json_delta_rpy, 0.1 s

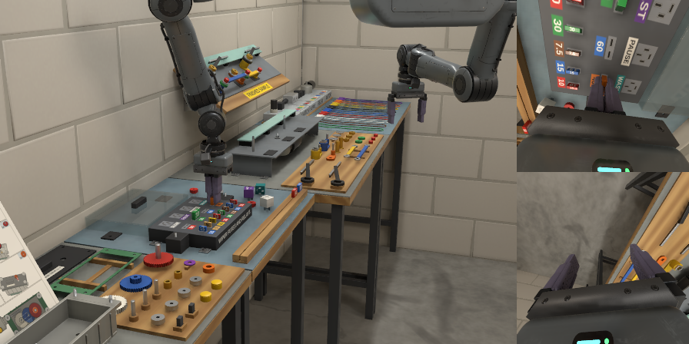R 504 -218 176, 0 0 -100, 0 100 0, 94. L 202 466 53, -1 0 -100, 52 86 0, 8. Base. Camera -1393 677 610, 94 -20 -29, -21 -98 0

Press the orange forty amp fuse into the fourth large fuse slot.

{"left": {"grip": 0.23}}
